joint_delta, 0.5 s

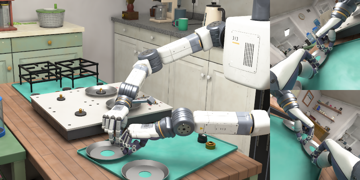R joints 68 22 -82 67 59 -18 15, 733 6 22, 33 31 -89, 69 56 45, 0, tips 15 38 124, 23 50 126, 5 52 124, -10 41 62, -21 39 57. L joints 54 29 -57 69 75 -28 -19, 734 92 21, 33 -31 -89, -69 56 -46, 0, tips 15 -39 123, 24 -52 125, 6 -54 125, -9 -40 62, -21 -39 56. Torso joints 643. Base. Camera 1370 1170 628, -50 -81 -30, -85 52 1

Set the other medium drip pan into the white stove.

R507507510519489479513501t503522491i498490495m500494497r500501495l500501496 L510506501516483485528501t503482492i498510496m500510495r500500496l500499497 B500500500
